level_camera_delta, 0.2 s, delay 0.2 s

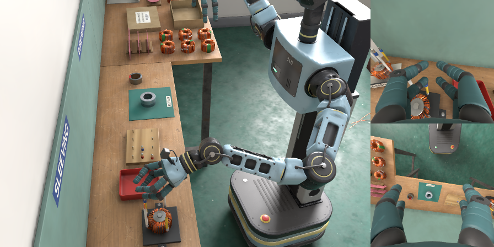R 63 624 1281, 0 100 0, 29 0 -96, 112, tips 19 -66 131, 19 66 131, -19 66 131, -19 -66 131. L -127 870 690, -88 40 -27, -28 2 96, 14, tips 19 15 131, 19 -15 131, -19 -16 130, -19 15 131. Base. Camera 1817, 0 67 74, 100 1 0

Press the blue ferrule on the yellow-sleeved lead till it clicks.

R494501495501500499500 L499471509503500498500t500500500i500500500m500501501r500499500 B500500500
